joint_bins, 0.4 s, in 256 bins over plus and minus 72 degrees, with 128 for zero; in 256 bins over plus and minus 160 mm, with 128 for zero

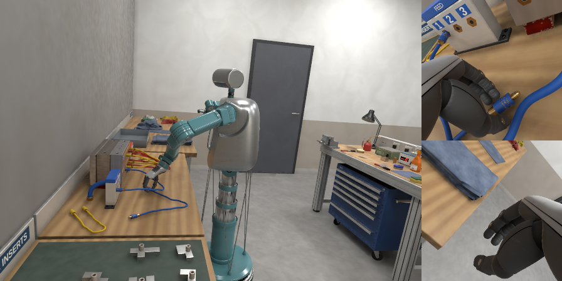R joints 100 109 -99 141 50 -97 99, 274 -505 238, 0 0 -100, 35 -94 0, 28, tips 15 25 124, 21 69 125, 4 68 125. L joints 76 55 -120 112 25 -78 145, 413 347 15, 12 -5 -99, -53 -85 -2, 27, tips 15 -26 124, 21 -68 126, 4 -68 125. Torso joints 399. Base. Camera -75 1731 633, 12 -97 -22, -99 -14 8

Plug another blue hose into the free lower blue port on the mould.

128 128 128 128 128 128 128 75 128 128 128 128 128 128 128 128 128 128 128 128 128 128 128 128 48 128 124 128 128 133 128 128 131 129 128 128 128 128
